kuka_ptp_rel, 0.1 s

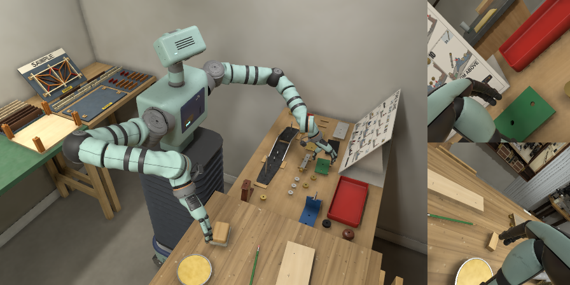R joints 60 119 -54 123 -120 71 -136, 397 -466 289, 0 0 -100, 87 -50 0, 81, tips 13 -10 103, 18 89 104, 3 90 105. L joints 70 54 -83 80 63 -56 85, 610 258 44, 1 0 -100, -99 -14 -1, 68, tips 13 1 104, 20 -80 105, 5 -80 105. Torso joints 300. Base. Camera 742 -937 1081, -40 66 -63, 87 48 -5

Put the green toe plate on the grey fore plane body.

L: PTP_REL {A1 -0.32, A2 -0.30, A3 -0.02, A4 -0.58, A5 -0.33, A6 0.64, A7 -0.51}
L: GRIP(68.4)
